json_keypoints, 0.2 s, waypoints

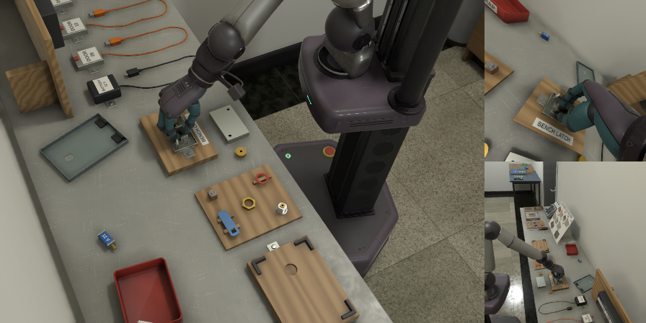R 480 183 41, 0 0 -100, 95 32 0, 12, tips 16 33 124, 23 59 125, 7 61 126, -10 41 58, -21 40 52. Base. Camera 526 983 1013, -14 -58 -80, -99 16 6
{"arm": {"points": [479.7, 183.5, 160.8, 465.1, 178.0, 40.7, 495.3, 188.2, 40.8], "thumb": [15.6, 33.2, 123.7], "index": [23.1, 59.4, 125.0], "middle": [6.9, 60.7, 125.6], "ring": [-10.1, 40.9, 57.6], "little": [-21.4, 40.4, 52.3]}, "base": [0.0, 0.0, 0.000]}

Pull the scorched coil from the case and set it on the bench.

{"arm": {"points": [480.6, 184.3, 168.7, 471.0, 180.8, 48.7, 490.0, 187.2, 48.7], "thumb": [21.8, 79.1, 94.1], "index": [19.0, 35.0, 113.7], "middle": [4.6, 34.7, 110.4], "ring": [-10.4, 41.2, 57.3], "little": [-21.1, 40.6, 51.9]}}
